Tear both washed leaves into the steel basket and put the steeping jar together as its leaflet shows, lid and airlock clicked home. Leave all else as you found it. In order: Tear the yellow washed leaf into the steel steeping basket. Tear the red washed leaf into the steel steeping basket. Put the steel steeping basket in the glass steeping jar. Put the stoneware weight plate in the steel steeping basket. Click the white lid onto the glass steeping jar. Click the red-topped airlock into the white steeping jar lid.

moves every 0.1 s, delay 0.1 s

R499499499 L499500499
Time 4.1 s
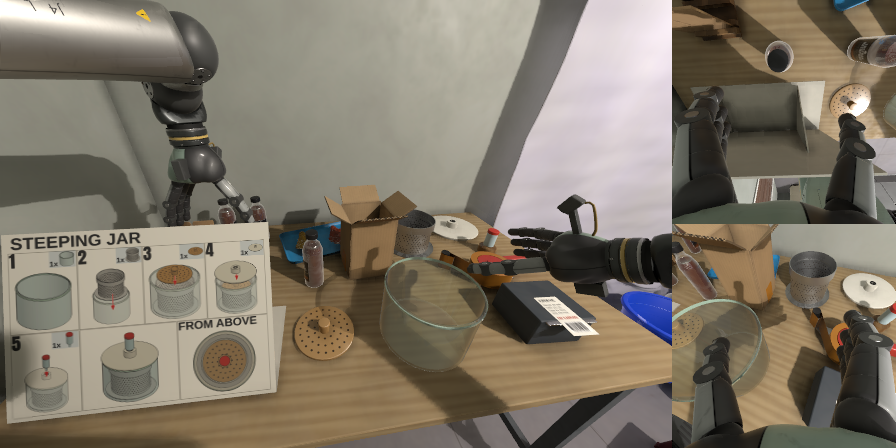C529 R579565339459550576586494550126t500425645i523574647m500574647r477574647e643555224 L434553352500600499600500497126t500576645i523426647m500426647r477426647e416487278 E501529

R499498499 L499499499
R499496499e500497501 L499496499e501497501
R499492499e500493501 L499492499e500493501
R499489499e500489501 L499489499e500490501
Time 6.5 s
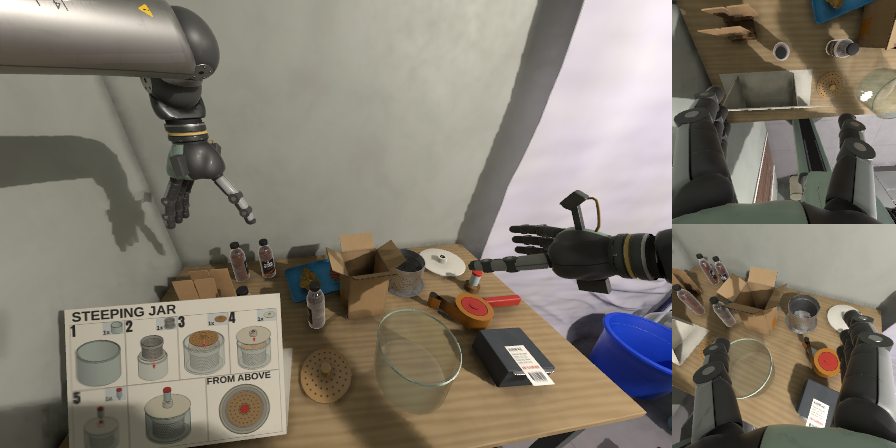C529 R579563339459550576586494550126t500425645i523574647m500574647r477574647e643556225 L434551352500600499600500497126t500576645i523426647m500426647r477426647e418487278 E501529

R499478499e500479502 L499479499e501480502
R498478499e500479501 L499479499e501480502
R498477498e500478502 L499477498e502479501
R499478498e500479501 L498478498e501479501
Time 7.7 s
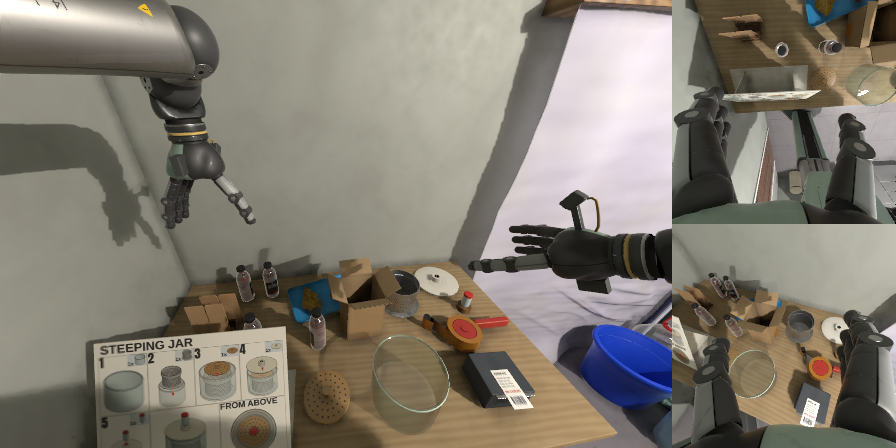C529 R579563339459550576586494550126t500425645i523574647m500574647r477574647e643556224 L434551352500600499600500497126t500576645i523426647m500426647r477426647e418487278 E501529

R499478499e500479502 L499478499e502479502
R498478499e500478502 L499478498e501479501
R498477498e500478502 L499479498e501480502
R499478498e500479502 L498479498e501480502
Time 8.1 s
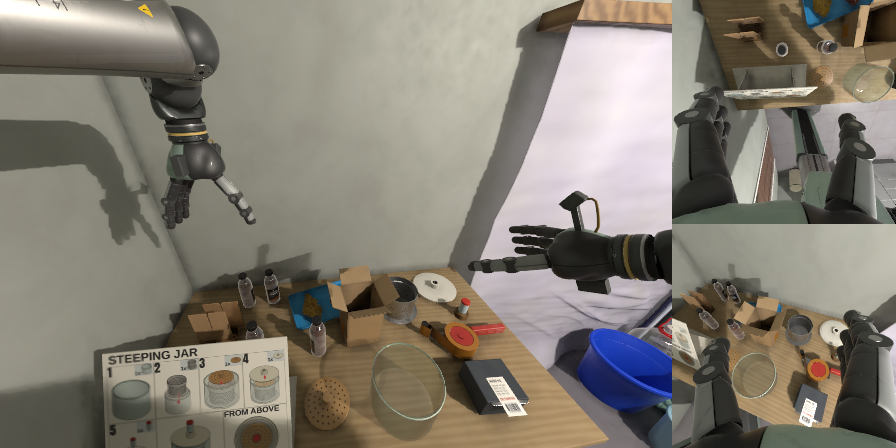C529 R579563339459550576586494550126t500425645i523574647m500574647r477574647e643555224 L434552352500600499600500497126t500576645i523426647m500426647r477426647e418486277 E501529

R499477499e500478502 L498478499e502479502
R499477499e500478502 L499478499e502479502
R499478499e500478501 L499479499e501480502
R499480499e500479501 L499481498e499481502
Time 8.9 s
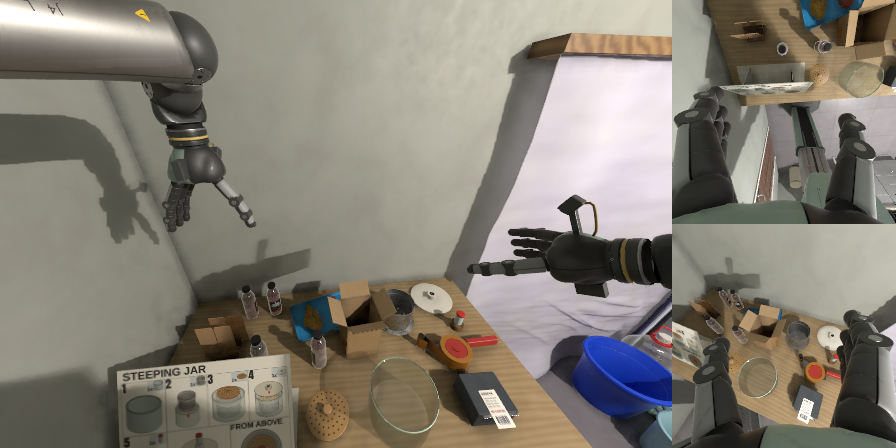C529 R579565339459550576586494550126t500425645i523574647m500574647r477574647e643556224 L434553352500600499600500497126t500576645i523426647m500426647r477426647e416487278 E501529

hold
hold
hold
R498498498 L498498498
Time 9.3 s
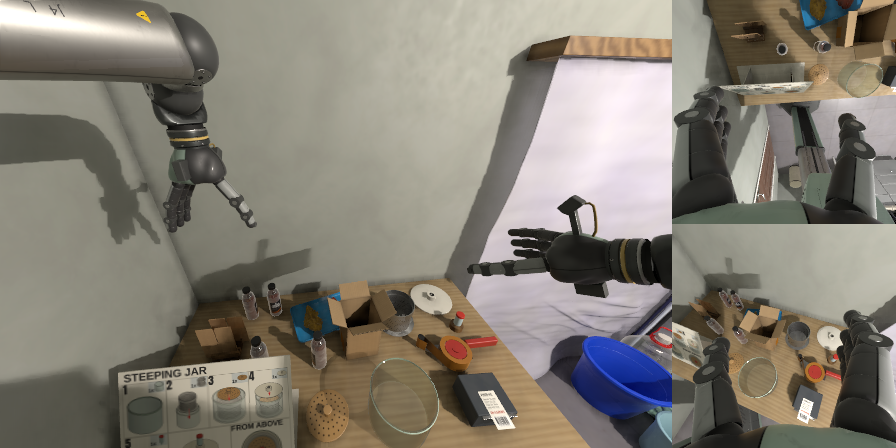C529 R579565339459550576586494550126t500425645i523574647m500574647r477574647e643555223 L434553352500600499600500497126t500576645i523426647m500426647r477426647e416487278 E501529

hold
E500501
E499516
E498544
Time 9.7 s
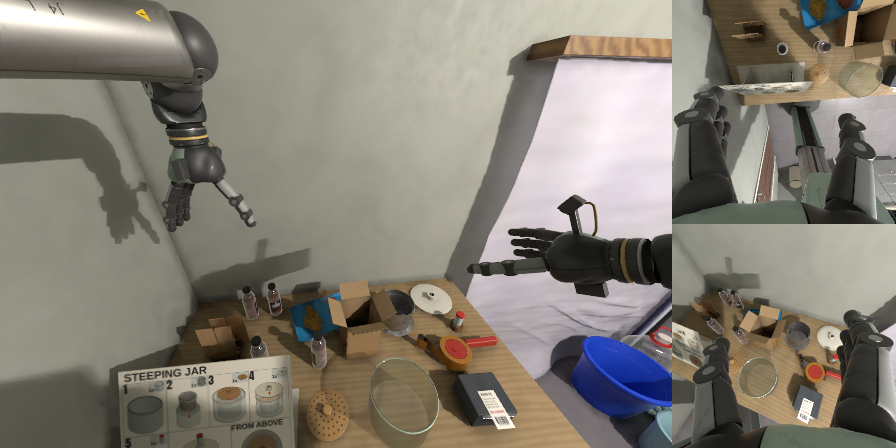C531 R579564339459550576586494551126t500425645i523574647m500574647r477574647e643554224 L434552352500600499600500498126t500576645i523426647m500426647r477426647e416486278 E501531

E496573
E495588
E495582
E497556
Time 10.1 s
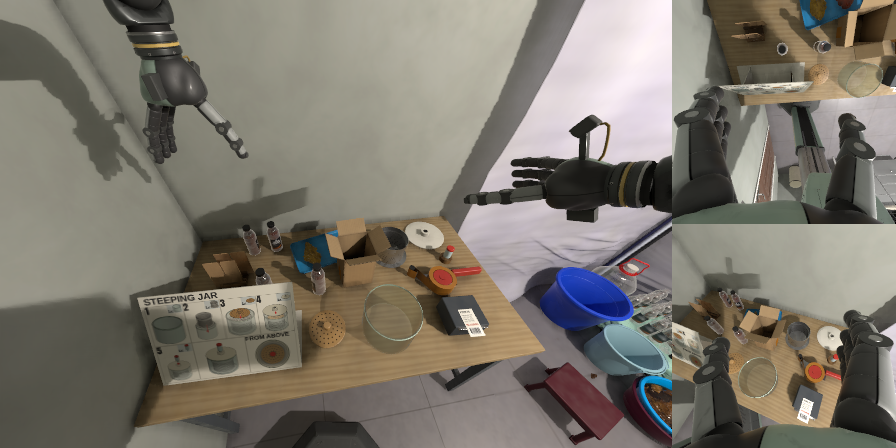C548 R576557345457550575585494553126t500425645i523574647m500574647r477574647e643548231 L431546354500600499600500500126t500576645i523426647m500426647r477426647e415479279 E500549

hold
hold
hold
hold
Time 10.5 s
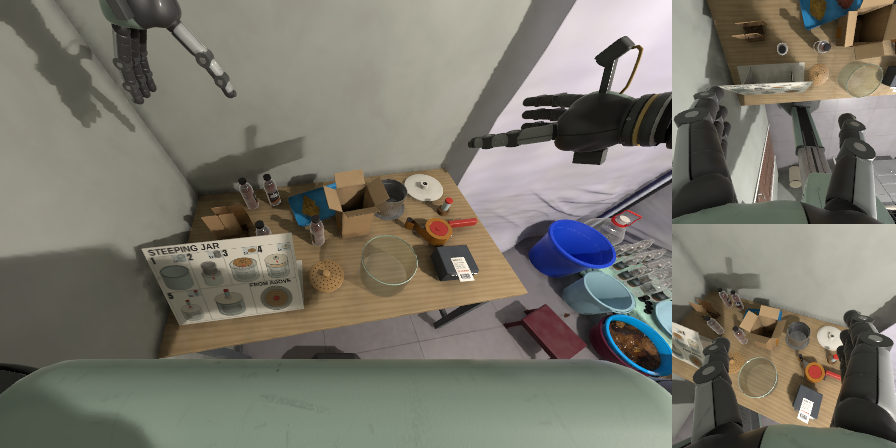C554 R576555347457550575585494553126t500425645i523574647m500574647r477574647e643546233 L431544355500600499600500500126t500576645i523426647m500426647r477426647e415477281 E500554

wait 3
R499494499e500495502 L499495498e501496502
R499487499e500488502 L499488498e501489502
R498481498e500482502 L498482498e501483502
R498481498e500481502 L498482498e501483502
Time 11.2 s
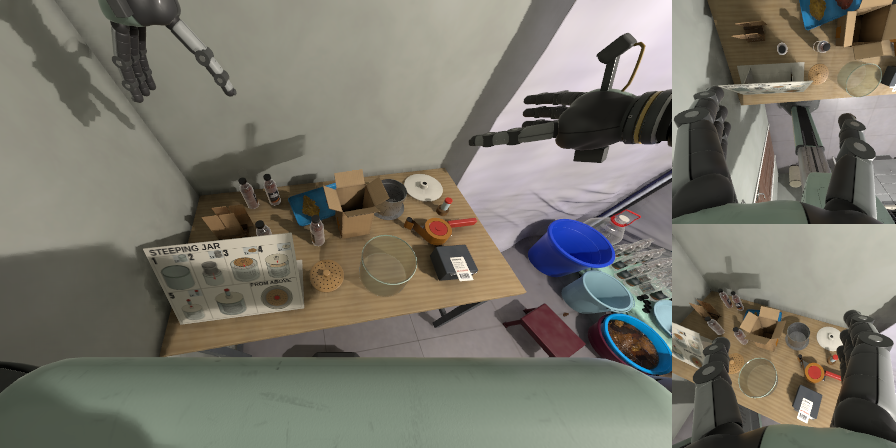C554 R576555347457550575585494553126t500425645i523574647m500574647r477574647e643545233 L431544355500600499600500500126t500576645i523426647m500426647r477426647e415476280 E500554

R498487498e500486502 L498487498e501488502
hold
R499498499 L499499499
hold
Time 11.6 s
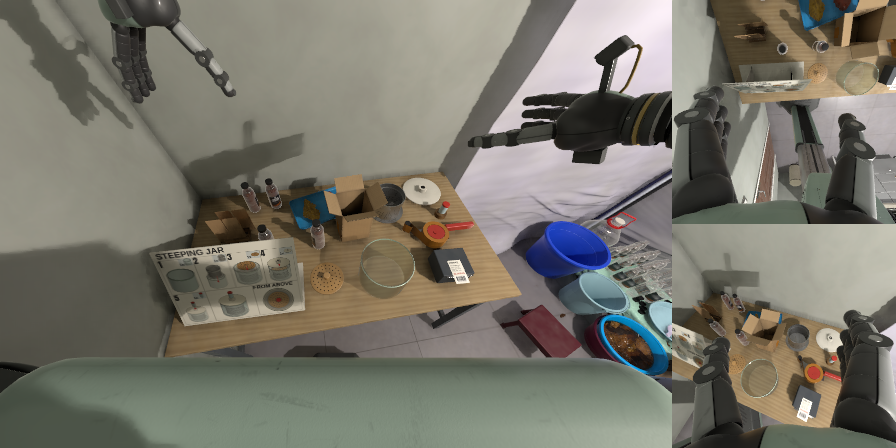C554 R576556347457550575585494553126t500425645i523574647m500574647r477574647e643546234 L431544355500600499600500500126t500576645i523426647m500426647r477426647e415477281 E500554

hold
hold
B501499499
B506495497
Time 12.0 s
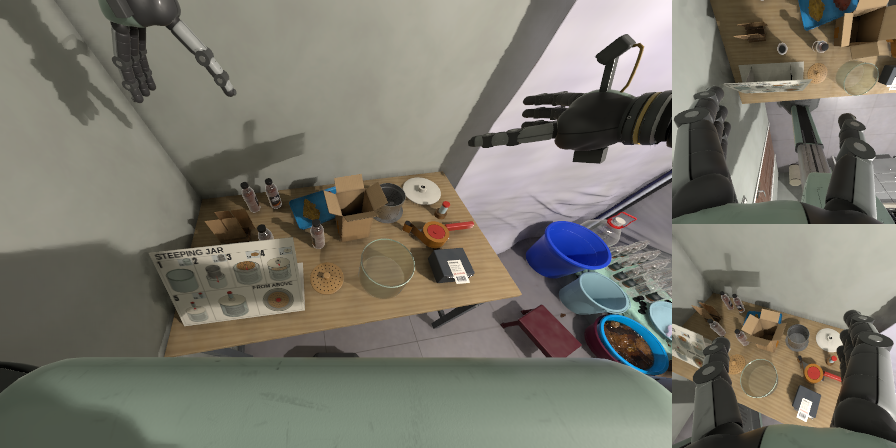C554 R576555347457550575585494553126t500425645i523574647m500574647r477574647e643546233 L431544355500600499600500500126t500576645i523426647m500426647r477426647e415477281 E500554

B514488495
B523480491
B531473487
B537468485
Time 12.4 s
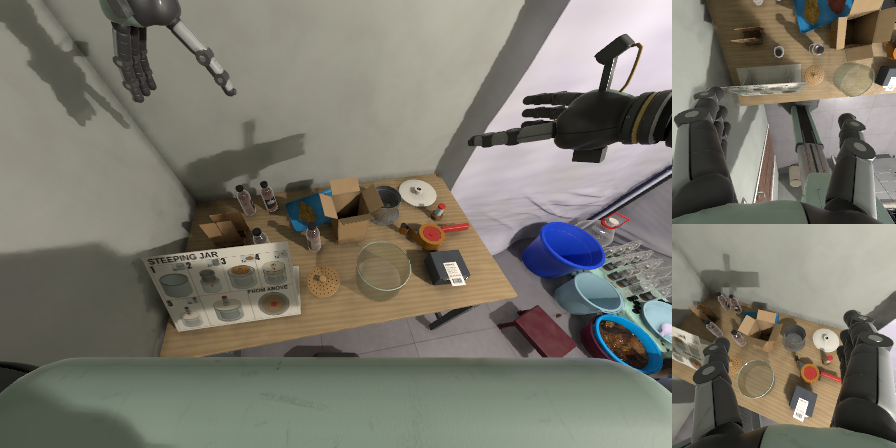C554 R576555348457550575585493553126t500425645i523574647m500574647r477574647e647546237 L431544356500600500600500500126t500576645i523426647m500426647r477426647e419478285 E500554

B542463483
B545460481
B548458479
B550456479
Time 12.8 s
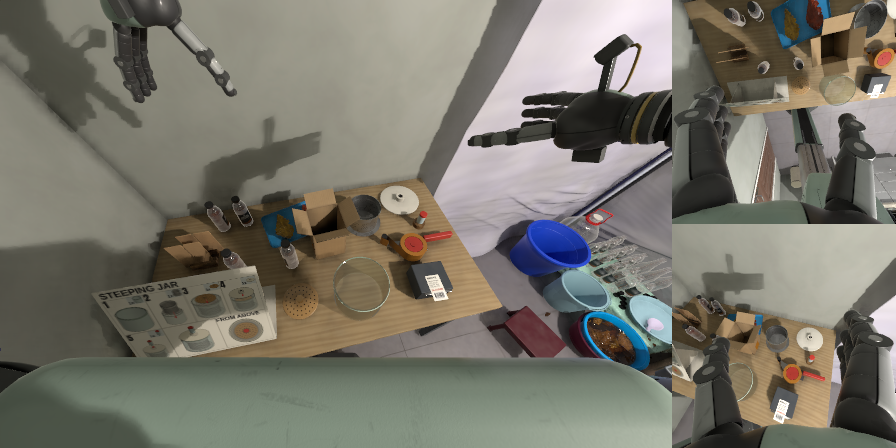C554 R576555347457550575585494553126t500425645i523574647m500574647r477574647e643546233 L431544355500600499600500500126t500576645i523426647m500426647r477426647e415477280 E500554

B550456479
B549457479
B546460480
B541464483
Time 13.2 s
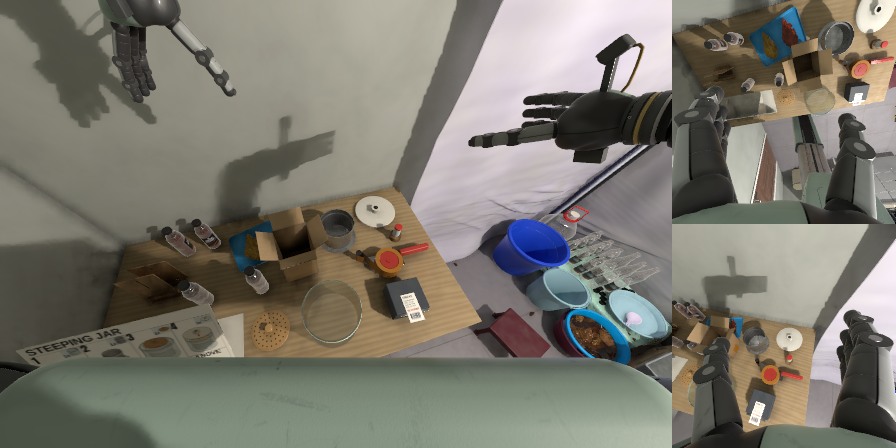C554 R576555347457550575585494553126t500425645i523574647m500574647r477574647e645546234 L431544355500600499600500500126t500576645i523426647m500426647r477426647e417477283 E500554

B535469485
B529475488
B522481491
B513489494
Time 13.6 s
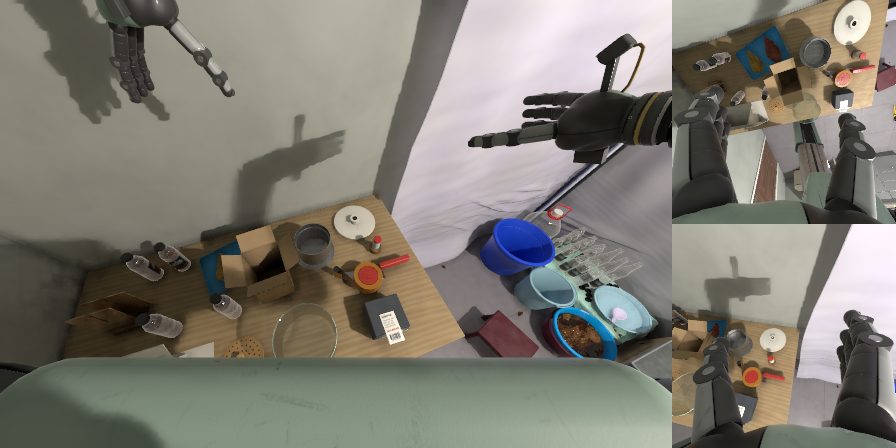C554 R575555346456550575584494553126t500425645i523574647m500574647r477574647e643546232 L430544354499600499600501500126t500576645i523426647m500426647r477426647e414477280 E500554

L496500497
hold
hold
hold
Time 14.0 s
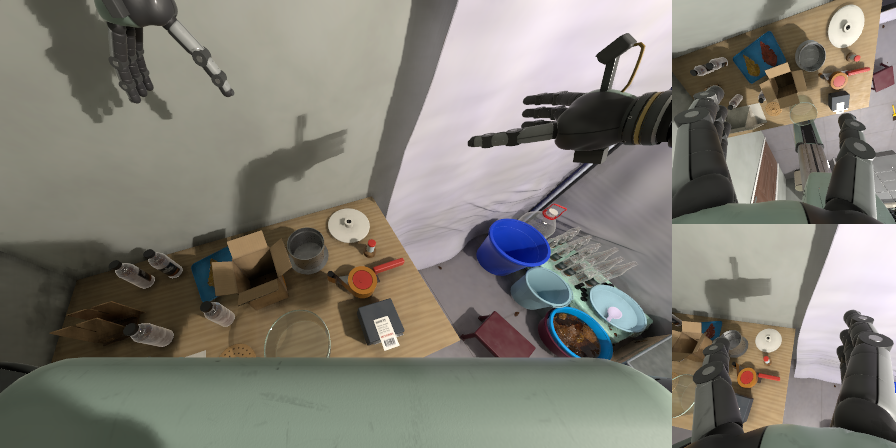C554 R575555346457550575584494553126t500425645i523574647m500574647r477574647e643546233 L430544354500600499600500500126t500576645i523426647m500426647r477426647e414477280 E500554

hold
hold
hold
hold
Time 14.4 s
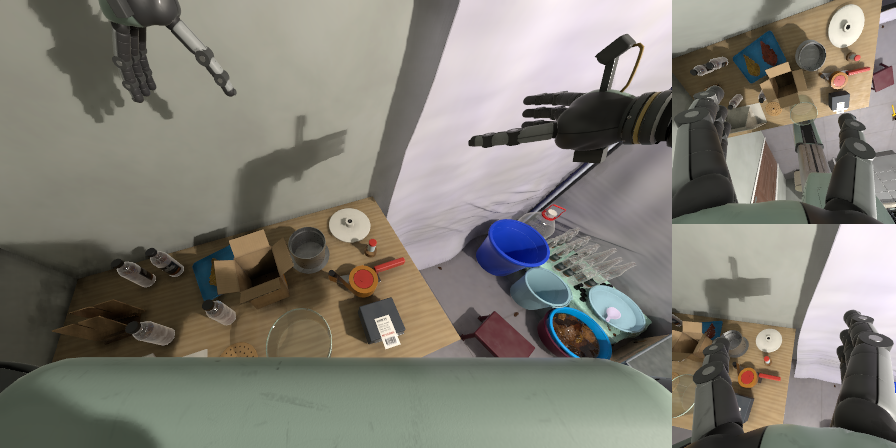C554 R576556347457550575585494553126t500425645i523574647m500574647r477574647e643546233 L431544355500600499600500500126t500576645i523426647m500426647r477426647e415477280 E500554

hold
hold
R498499498
hold
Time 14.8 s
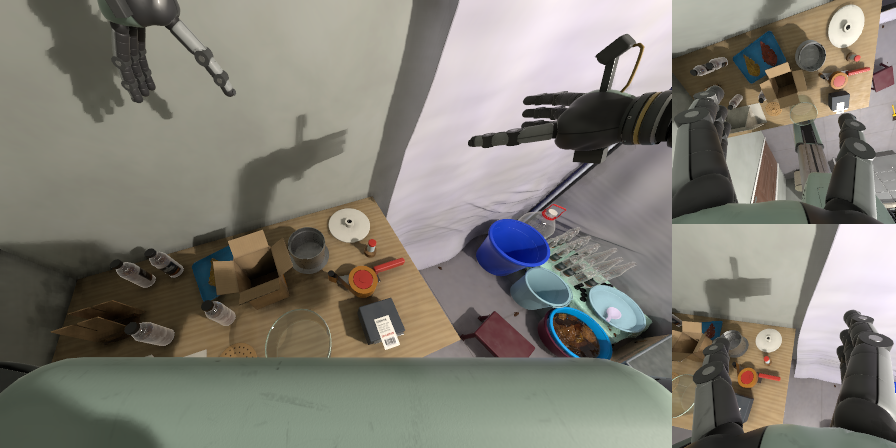C554 R576555347457550575585494553126t500425645i523574647m500574647r477574647e644546234 L431544355500600499600500500126t500576645i523426647m500426647r477426647e415477281 E500554

R499500501499501501500 L500500500
R497500501498502503500
R496499501498503504500
R495499501497503504500
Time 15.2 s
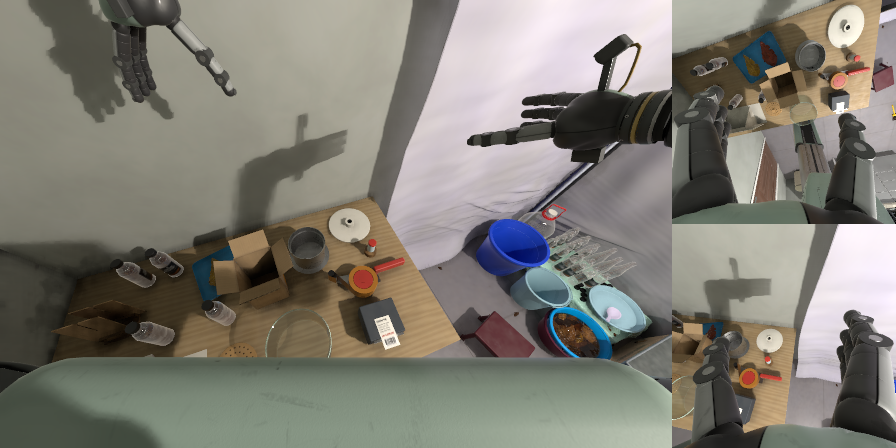C554 R575556347457550575586498551126t500425645i523574647m500574647r477574647e643546234 L431544355500600499600500500126t500576645i523426647m500426647r477426647e415477281 E500554

R494500501496504505500
R493500502496505507500
R492500503496506508500
R492501504495507509500
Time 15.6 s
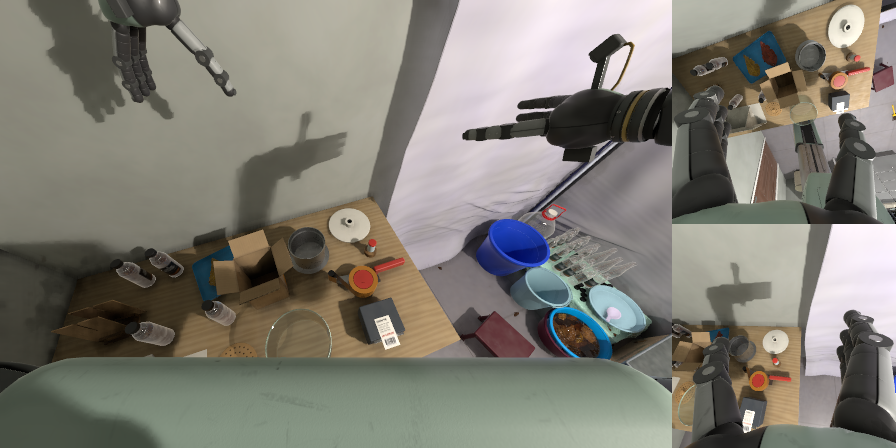C554 R573556349457551575589510544126t500425645i523574647m500574647r477574647e643545238 L431544355500600499600500500126t500576645i523426647m500426647r477426647e415477281 E500554

R491502505494507510500
R490501505493508511500
R489501505493508511500
R488501505493509513500
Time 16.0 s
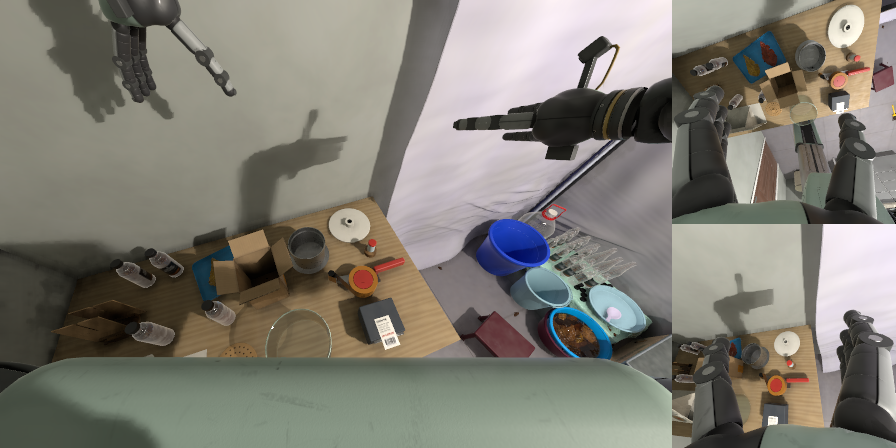C554 R570557351457551575590526534126t500425645i523574647m500574647r477574647e643544243 L431544355500600499600500500126t500576645i523426647m500426647r477426647e415477281 E500554

R488502505492510514500
R486502506491510515500
R485503507491511516500e498504520 Le502501503
R485504506491512518500e498507520
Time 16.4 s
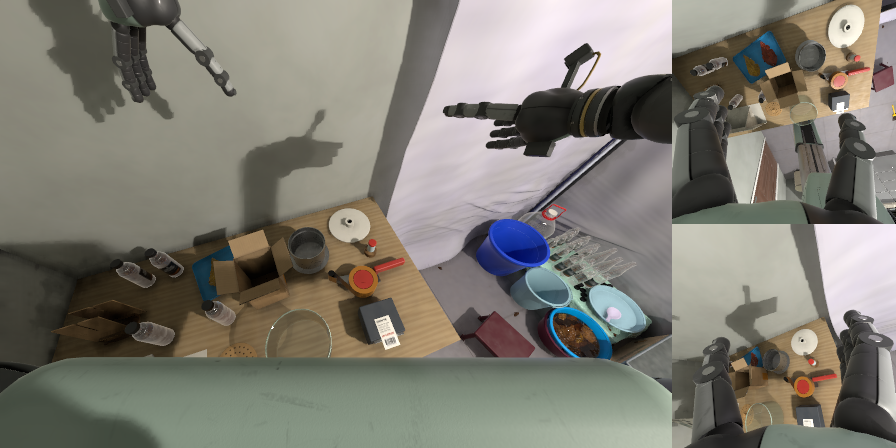C554 R565558355457551574586549516126t500425645i523574647m500574647r477574647e642545250 L431544355500600499600500500126t500576645i523426647m500426647r477426647e415477281 E500554

R484505506490513519500
R483502506490513520500
R482502506489513521500
R482504506488514523500e495511522 Le502501502
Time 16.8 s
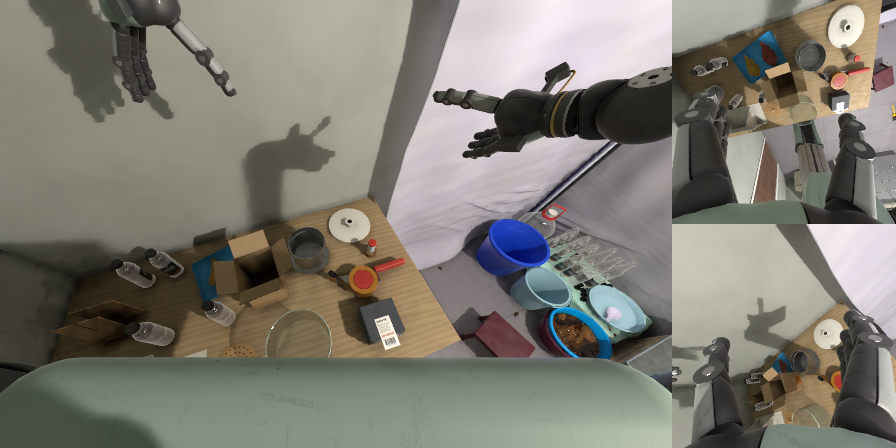C554 R558560358456550574568572491126t500425645i523574647m500574647r477574647e641547257 L431544355500600499600500500126t500576645i523426647m500426647r477426647e415477280 E500554

R482505506488514524500e493515521
R482505506487515525500e493514521
R482504506487515526500e491515521
R482505505486516527500e492518520
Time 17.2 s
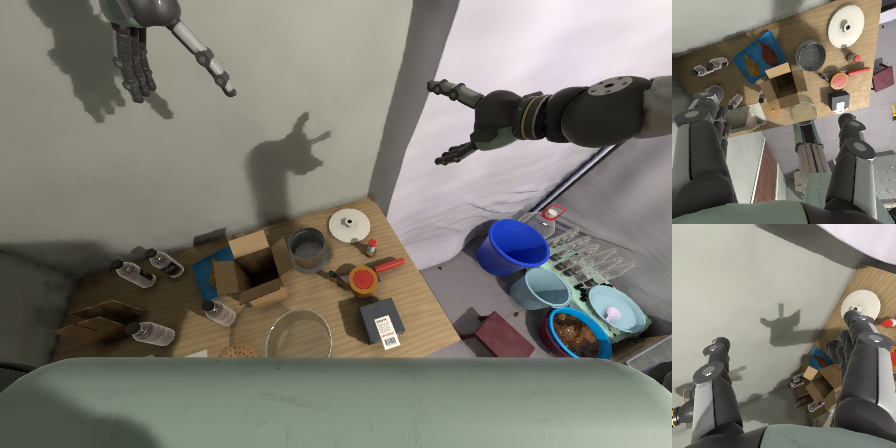C554 R550563361454548575534587464126t500425645i523574647m500574647r477574647e638553266 L431544355500600499600500500126t500576645i523426647m500426647r477426647e415477280 E500554

R482505504485516528500e491518519
R483505504485516529500e490519517
R484505504484517529500e490521517
R485506504484517530500e488523516
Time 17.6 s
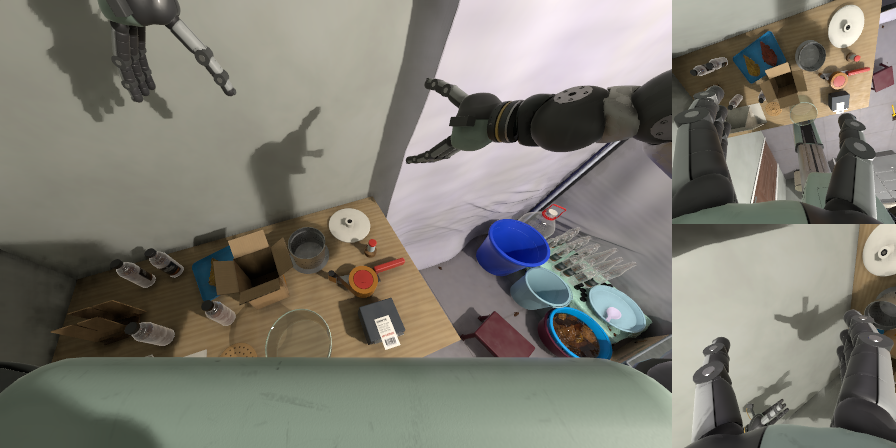C554 R543565364452545575485580442126t500425645i523574647m500574647r477574647e634561273 L431544355500600499600500500126t500576645i523426647m500426647r477426647e415477280 E500554

R485506504484517531500e489525513
R487507504483517532500e488526511
R489506504482517532500e488527510
R491507503482518533500e486528508
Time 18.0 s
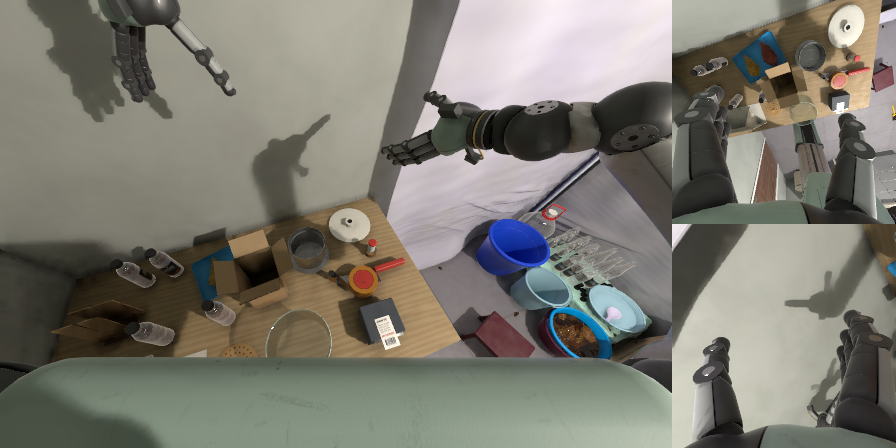C554 R538568366451542576438545435126t500425645i523574647m500574647r477574647e629572277 L431544355500600499600500500126t500576645i523426647m500426647r477426647e415477280 E500554

R493508503482519534500e486527505
R494509503481519534500e485529504
R496510503481518533500e484529503
R498511503481518533500e484529501
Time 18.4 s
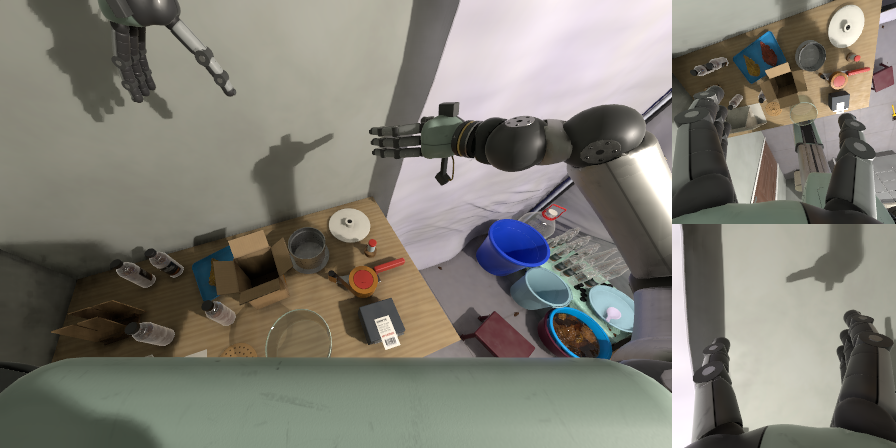C554 R535573368452539579413482455126t500425645i523574647m500574647r477574647e623584279 L431544355500600499600500500126t500576645i523426647m500426647r477426647e415477280 E500554

R500512503481519535500e484529498
R502513502481520534500e484529496
R504514501481520534500e483528494
R506514501482520533500e483527493
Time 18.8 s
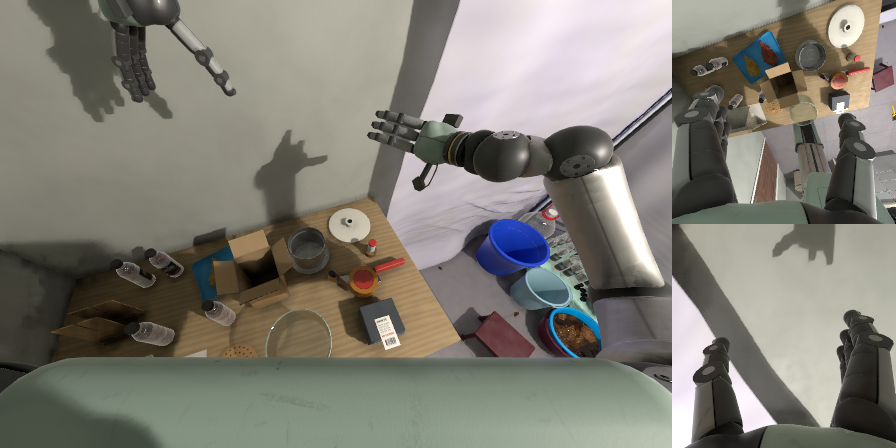C554 R536578370455538581424436487126t500425645i523574647m500574647r477574647e617596277 L431544355500600499600500500126t500576645i523426647m500426647r477426647e415477280 E500554

R507516501482520533500e483527491
R509517500483520532500e483525490
R510519499483520532500e483524488
R511520498483520531500e483523488
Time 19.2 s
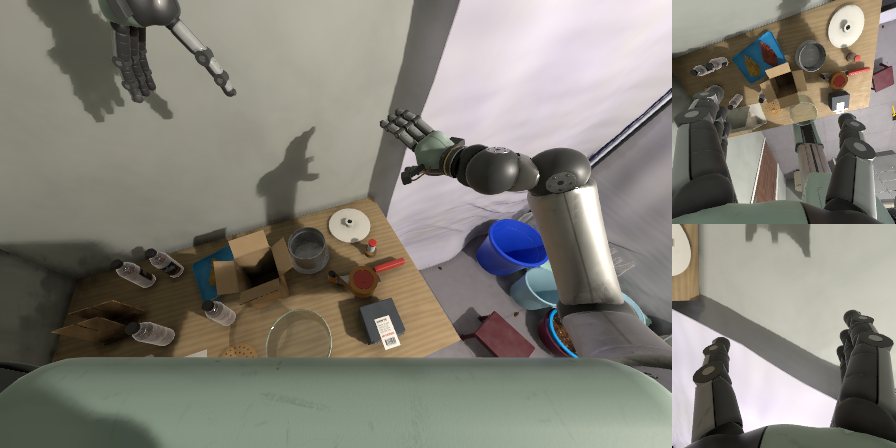C554 R540587371461539583473409530126t500425645i523574647m500574647r477574647e610607272 L431544355500600499600500500126t500576645i523426647m500426647r477426647e415477280 E500554

R512520498484520530500e483521487
R512520497485520528500e484520487
R513521496486520527500e484518486
R513522495487520526500e485517485
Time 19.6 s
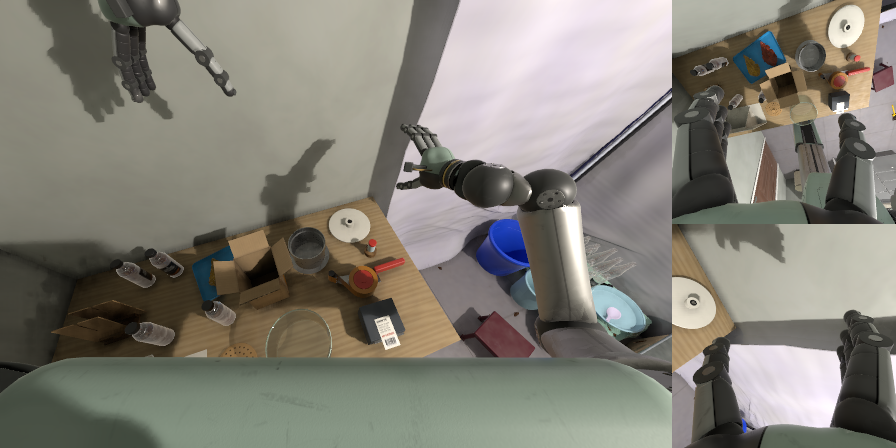C554 R545595370467543584519415550126t500425645i523574647m500574647r477574647e603616265 L431544355500600499600500500126t500576645i523426647m500426647r477426647e415477280 E500554

R514521494488519524500e486515486
R514521493488519523500e486514486
R513521492489518522500e486512486
R512521492490517520500e487511486
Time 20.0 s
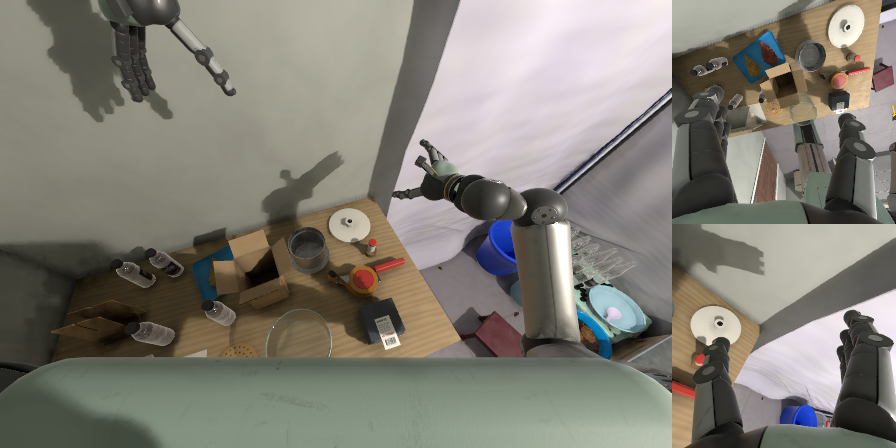C554 R551605368475548584561441552126t500425645i523574647m500574647r477574647e598622258 L431544355500600499600500500126t500576645i523426647m500426647r477426647e415477280 E500554

R512520491490517519500e487510487
R512518491491516517500e488508489
R511518491492515516500e490508489
R510517491493514514500e491507490
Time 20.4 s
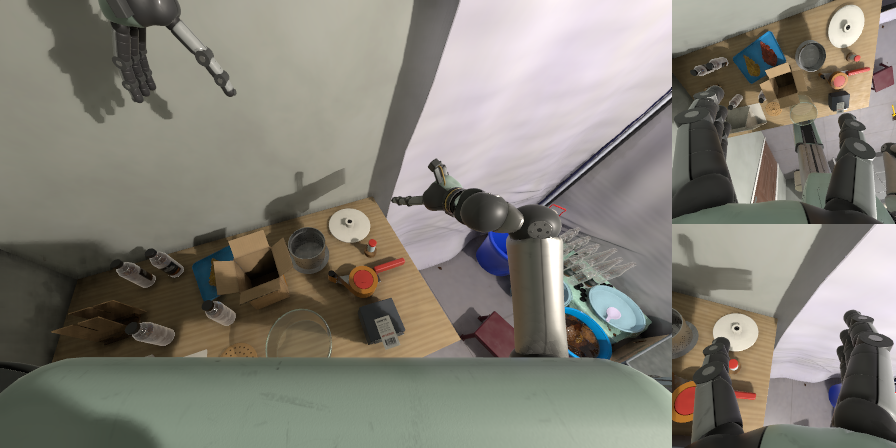C554 R558615365482554582588472538126t500425645i523574647m500574647r477574647e593626252 L431544355500600499600500500126t500576645i523426647m500426647r477426647e415477280 E500554

R509515492494512512500e491506491
R509513492495511511500
R507512492495510510500
R506509493496509508500
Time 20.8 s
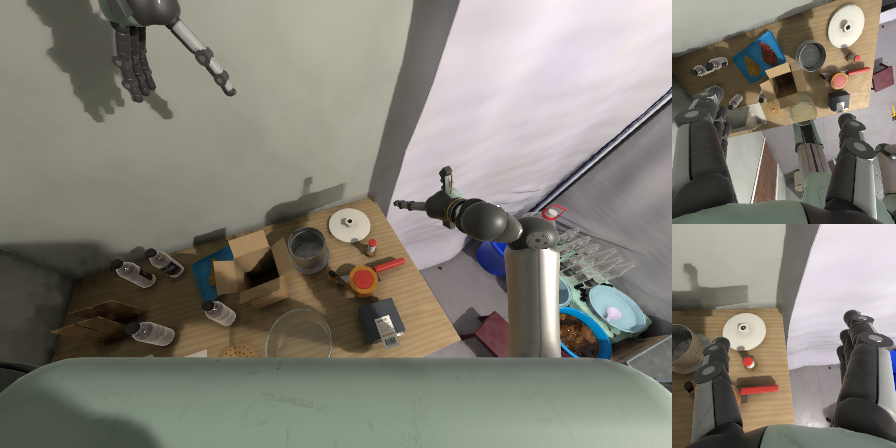C554 R562622362486558580597491524126t500425645i523574647m500574647r477574647e590628247 L431544355500600499600500500126t500576645i523426647m500426647r477426647e415477280 E500554

R505508494497507506500
R504506495497506505500
R503504496498504504500
R501502497499502502500
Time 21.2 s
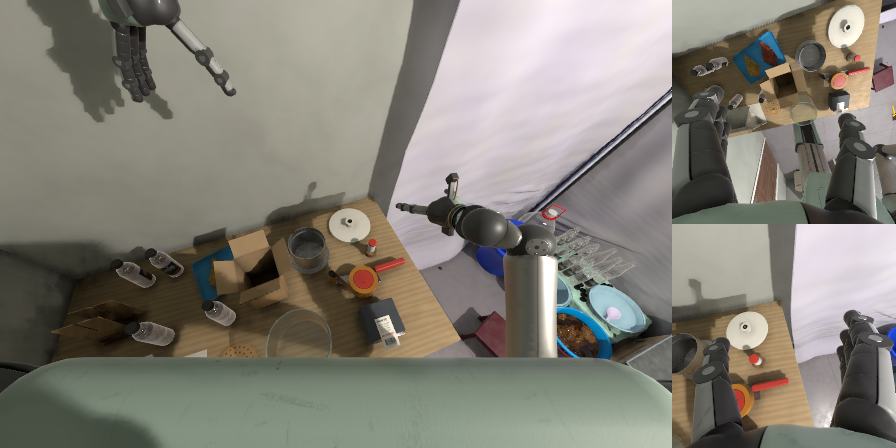C554 R564624360488560579599499516126t500425645i523574647m500574647r477574647e588629245 L431544355500600499600500500126t500576645i523426647m500426647r477426647e415477281 E500554

hold
hold
hold
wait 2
R500498498
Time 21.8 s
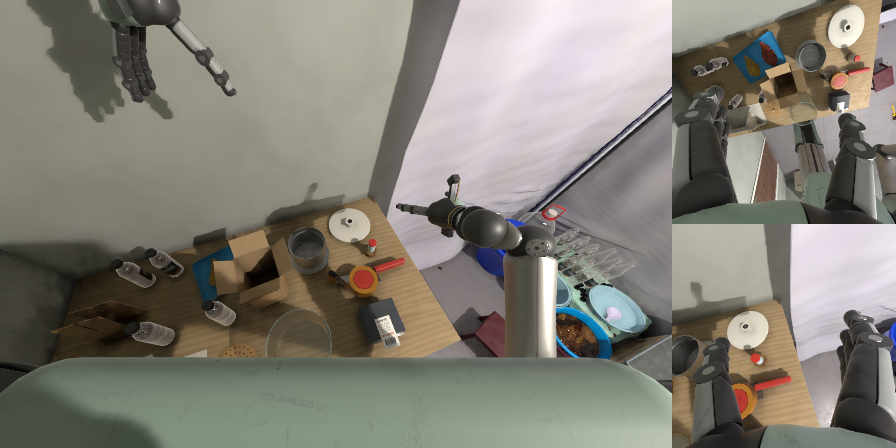C554 R564625360488561579599500515126t500425645i523574647m500574647r477574647e588629245 L431544355500600499600500500126t500576645i523426647m500426647r477426647e415477281 E500554

hold
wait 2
L500500498
L500502499500499500500
L500504500500497500500
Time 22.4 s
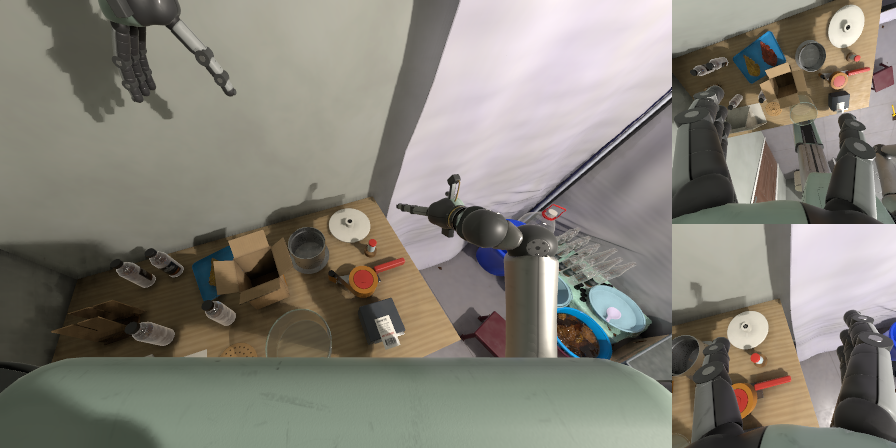C554 R564625359488561579599500515126t500425645i523574647m500574647r477574647e588629245 L431544355500600499600500501126t500576645i523426647m500426647r477426647e415477281 E500554

L499507501499494499500
L499510502499492499500
L499512503499490499500
L500515503499488499500
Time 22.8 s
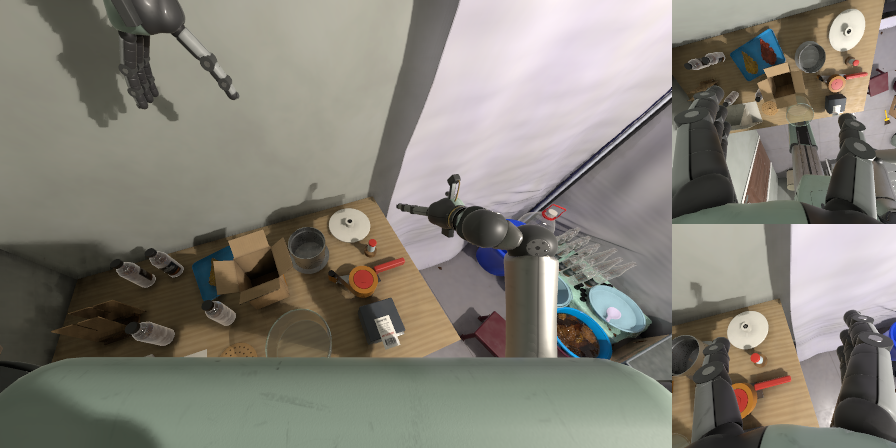C554 R564625360488561579599500515126t500425645i523574647m500574647r477574647e588629245 L431548356501600498599499510126t500576645i523426647m500426647r477426647e413480283 E500554

L500518503498486498500
L499520504498484498500
L499522505498482498500
L499524505497480498500
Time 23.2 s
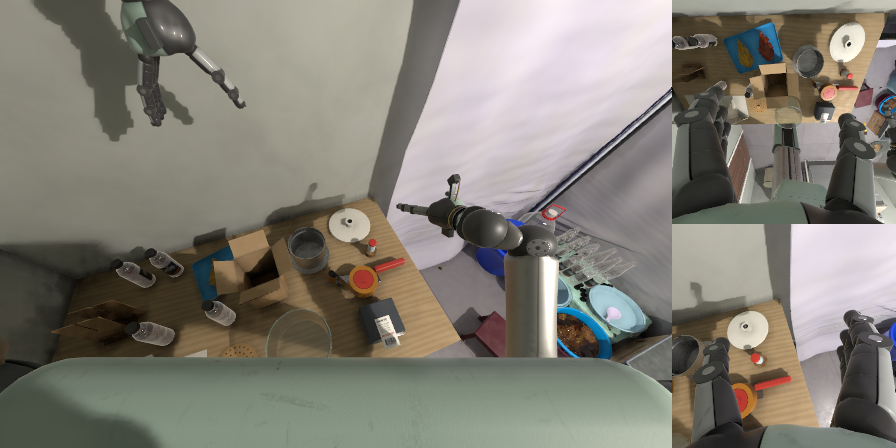C554 R564625359488561579599500515126t500425645i523574647m500574647r477574647e588629245 L431557359504600495593498536126t500576645i523426647m500426647r477426647e409486288 E500554

L498526504497478498500
L498528504497476499500e485524516
L497530504497474499500
L496531504496472498500
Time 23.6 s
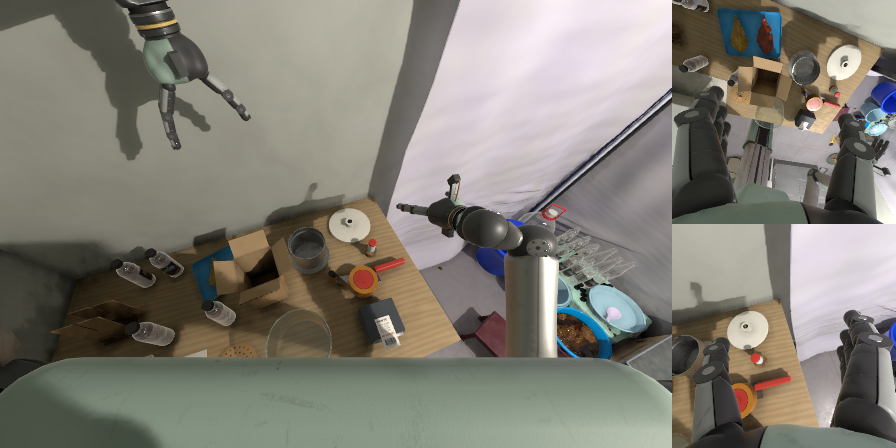C554 R564625359488561579599500515126t500425645i523574647m500574647r477574647e588629245 L430568361508599493578499563126t500576645i523426647m500426647r477426647e402495294 E500554

L496532503496470498500
L495533502495469499500e484530512
L493534502495467499500e484533513
L491535501494465499500e483533509
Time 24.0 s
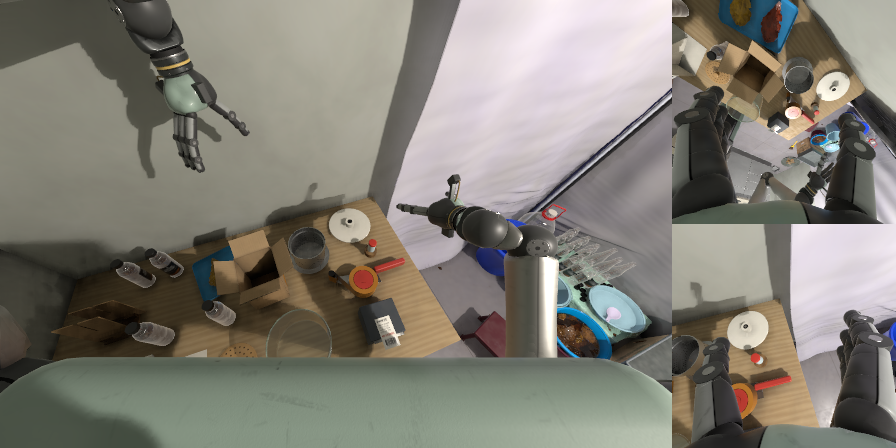C554 R564625359488561579599500515126t500425645i523574647m500574647r477574647e588629245 L428585363514598490536504593126t500576645i523426647m500426647r477426647e395507299 E500554

L490535500494464500500e483532506
L488534499494463501500e484532505
L487534498493462501500e484532502
L485534496493462501500e484531500
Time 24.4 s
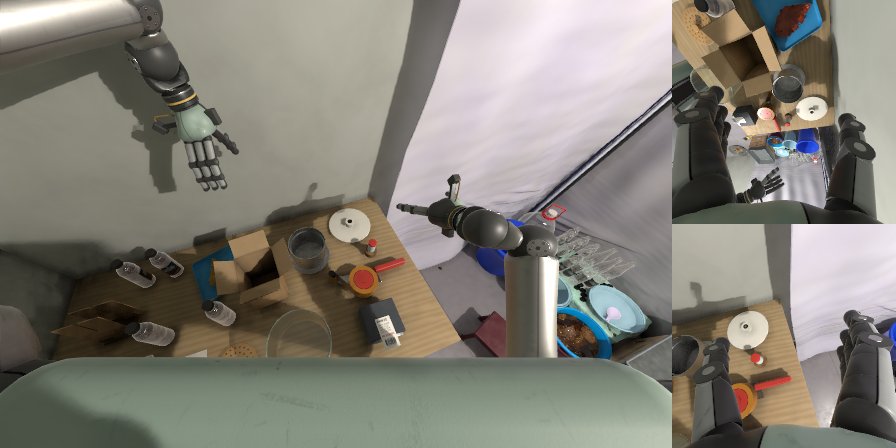C554 R564625359488561579599500515126t500425645i523574647m500574647r477574647e588629245 L424598363519598490488512599126t500576645i523426647m500426647r477426647e387521300 E500554

L483534495493462501500e484531498
L482533494493461502500e484531496
L480532493492460502500e485529494
L478531492492461502500e486528493
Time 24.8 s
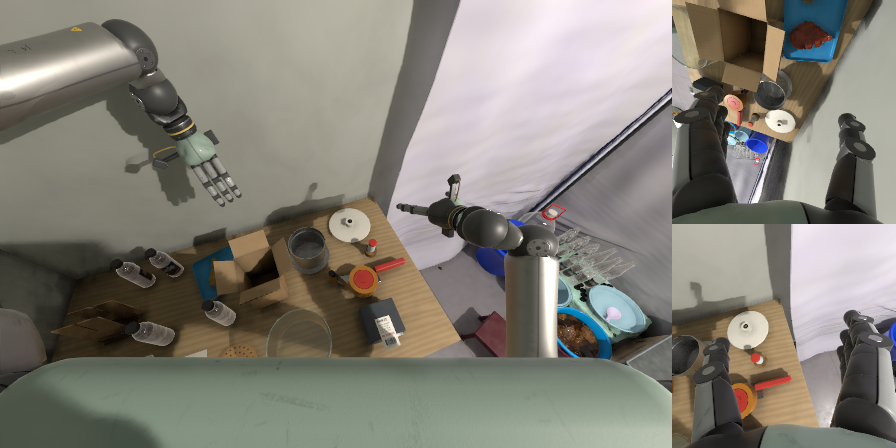C554 R564625359488561579599500515126t500425645i523574647m500574647r477574647e588629245 L415615361522597491430522568126t500576645i523426647m500426647r477426647e379534297 E500554

L477530491493462503500e486528491
L476528489493462504500e488524490
L475527488493463504500e489521489
L475525487493465504500e489519489
